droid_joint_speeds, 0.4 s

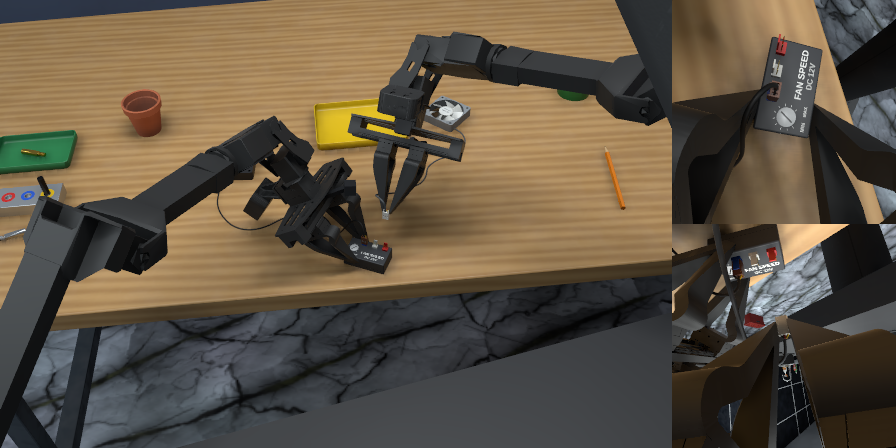R joints 35 52 51 45 93 -113, 404 -47 898, -57 47 -67, -60 -80 -4, 7. L joints 41 58 49 38 76 81, 413 -1 818, -38 -45 -81, -77 64 0, 34. Camera -244 165 1567, 68 -15 -72, -26 -96 -5

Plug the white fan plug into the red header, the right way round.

[0.04, 0.18, -0.19, 0.04, 0.03, 0.12, 1.00, 0.00, 0.00, 0.00, 0.00, 0.00, 0.00, 0.64]
